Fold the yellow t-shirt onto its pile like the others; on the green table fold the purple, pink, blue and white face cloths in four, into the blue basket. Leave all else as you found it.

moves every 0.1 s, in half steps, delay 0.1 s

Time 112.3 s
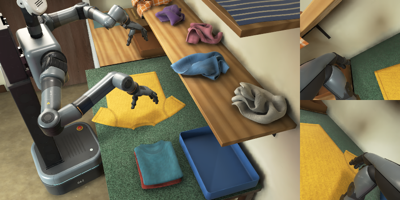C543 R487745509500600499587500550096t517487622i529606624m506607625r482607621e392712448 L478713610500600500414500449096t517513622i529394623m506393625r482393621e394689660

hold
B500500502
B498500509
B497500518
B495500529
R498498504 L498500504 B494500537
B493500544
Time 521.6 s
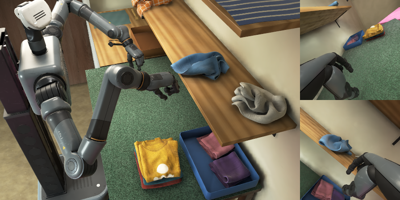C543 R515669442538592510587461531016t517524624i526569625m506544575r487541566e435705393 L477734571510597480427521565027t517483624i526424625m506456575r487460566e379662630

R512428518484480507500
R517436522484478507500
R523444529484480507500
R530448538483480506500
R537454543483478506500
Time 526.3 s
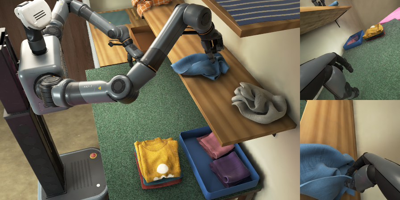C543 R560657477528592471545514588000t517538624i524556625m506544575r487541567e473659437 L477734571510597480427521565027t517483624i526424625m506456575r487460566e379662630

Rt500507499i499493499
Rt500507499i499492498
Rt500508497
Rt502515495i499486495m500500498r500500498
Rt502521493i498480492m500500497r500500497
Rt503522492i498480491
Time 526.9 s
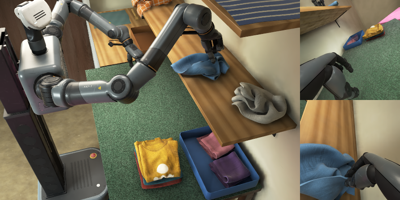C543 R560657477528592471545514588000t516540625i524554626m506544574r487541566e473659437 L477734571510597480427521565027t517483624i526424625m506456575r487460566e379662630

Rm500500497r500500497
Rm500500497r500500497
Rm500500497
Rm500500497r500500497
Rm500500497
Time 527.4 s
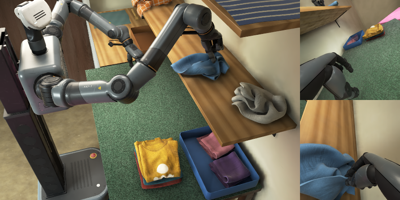C543 R560657477528592471545514588000t515542624i524554626m506544569r487541561e473659437 L477734571510597479427521565027t517483624i526424625m506456575r487460566e379662630

Rm500500497r500500497
Rm500500497r500501497
Rm500500497
Rm500501498
Rr500501499
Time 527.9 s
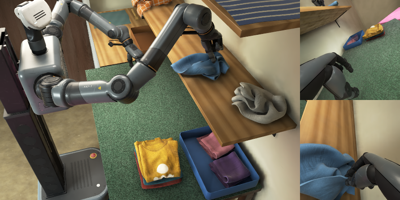C543 R560657477528592471545514588000t515542624i524554626m506544564r487542557e473659437 L477734571510597479427521565027t517483624i526424625m506456575r487460566e379662630

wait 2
R496492500502502501500r500501500
R489484500504504500500
R485476500504504500500
R483474500504504500500
R485472500506504500500
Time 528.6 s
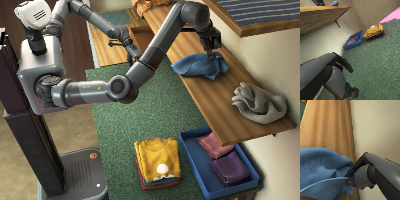C543 R557654478527593473547512587000t515542624i524554626m506545564r486543557e473658436 L477734571510597480427521565027t517483624i526424625m506456575r487460566e379662630

R485472500506504500500
R487476499504504500500
R489482500504502500500
R494490500
hold
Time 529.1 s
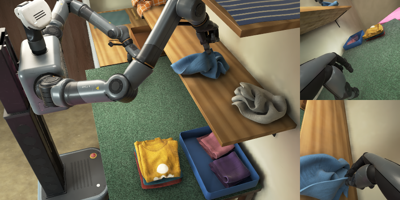C543 R554648478527594477549507587000t515542624i524554626m506545564r486543557e472656435 L477734571510597479427521565027t517483624i526424625m506456575r487460566e379662630

R500500500
hold
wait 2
R491486507504504500500
R479472513507508499500
R472462517509510499500
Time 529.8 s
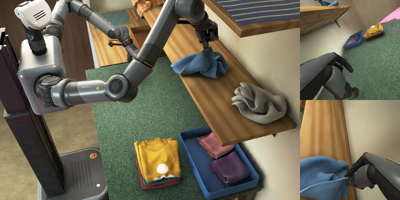C543 R553646479526594479551505586000t515542624i524554626m506545564r486543557e472656435 L477734571510597480427521565027t517483624i526424625m506456575r487460566e379662630

R466456519512510498500
R466454521512510498500
R468456521512510498500t504520493
R470462520511508500500
R474464517509506499500
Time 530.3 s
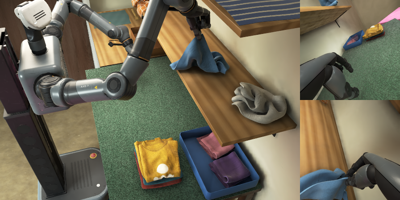C543 R545636484525596486560496580000t515542624i524554626m506545564r486543557e471654435 L477734571510597480427521565027t517483624i526424625m506456575r487460566e379662630

R474460515506504496500
R491494507500500500500 L493500506
hold
hold
R493492506499500497500
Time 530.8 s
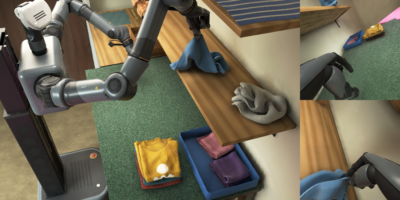C543 R544636484523596487560497580000t515542624i524554626m506545564r486543557e471654435 L477734570510597480427521566027t517483624i526424625m506456575r487460566e379662630

hold
R495504507500500500500
R494510509
R497516503
R502514496
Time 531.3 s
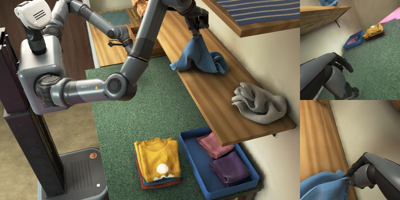C543 R543637486524596486560497580000t515542624i524554626m506545564r486543557e471655435 L477734571510597479427521565027t517483624i526424625m506456575r487460566e379662630

R503508493 L504498495
L502498496
R497498501
hold
hold
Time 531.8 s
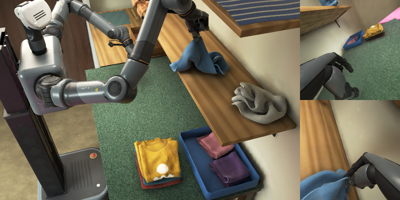C543 R544638485524596487560496580000t515542624i524554626m506545564r486543557e471656433 L477734571510597479427521565027t517483624i526424625m506456575r487460566e379662630

hold
B499500500
B491500501
B476500501
B461500501
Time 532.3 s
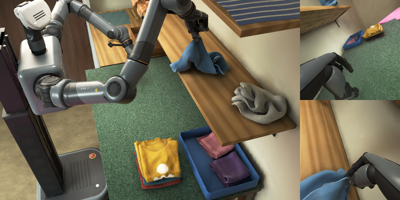C543 R542639485523596486560497580000t515542624i524554626m506545564r486543557e470656433 L475735570509597479427521565027t517483624i526424625m506456575r487460566e378662629

R483490495 B452500501
B451500501
B458500501
B471500501
B487500500
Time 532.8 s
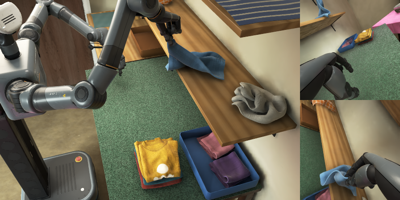C543 R516637478524596487560496580000t515542624i524554626m506545564r486543557e447656427 L450733563511597480427521565027t517483624i526424625m506456575r487460566e355662623

hold
hold
hold
hold
hold
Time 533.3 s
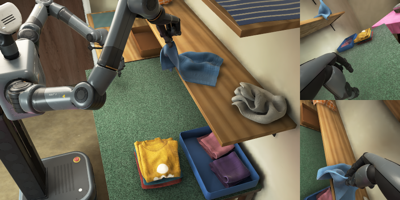C543 R517639478523596487560497580000t515542624i524554626m506545564r486543557e444656426 L450734563510597480427521565027t517483624i526424625m506456575r487460566e352662622

hold
hold
hold
hold
hold
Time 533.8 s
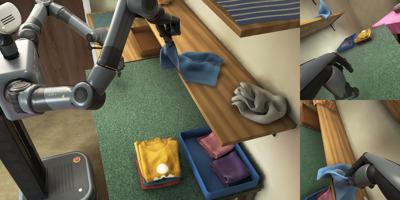C543 R517639478523596487560497580000t515542624i524554626m506545564r486543557e444656426 L450734563510597480427521565027t517483624i526424625m506456575r487460566e352662622

hold
hold
R494496504500502500500
R486490507502504501500
R477486510502506501500
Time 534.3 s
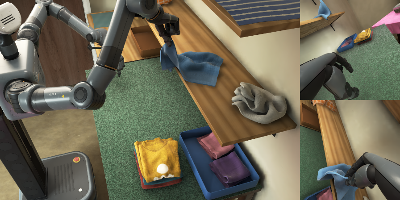C543 R516638478523596487561496579000t515542624i524554626m506545564r486543557e444656426 L450734563510597480427521565027t517483624i526424625m506456575r487460566e352662622

R469484513504508502500
R461482516506510502500
R453482520505512504500
R448486522505516504500
R445490525507518503500
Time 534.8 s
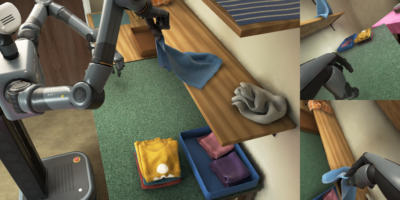C543 R505634483520597488568495573000t515542624i524554626m506545564r486543557e444655425 L450734563510597480427521565027t517483624i526424625m506456575r487460566e352662622

R443496524507518505500e490490481
R444502520507518505500e482478469
R445512519507520505500e482482469
R448526518506518507500e483488472
R454536518503516508500e483492472
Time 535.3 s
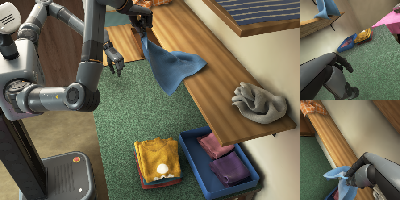C543 R490635489515599491581493559000t515542624i524554626m506545564r486543557e441652420 L449734563510597480427521565027t517483624i526424625m506456575r487460566e352662622

R459542516503518508500e489500478
R465546512504518506500
R470552509504518506500
R476556505506516507500
R482558501506512507500
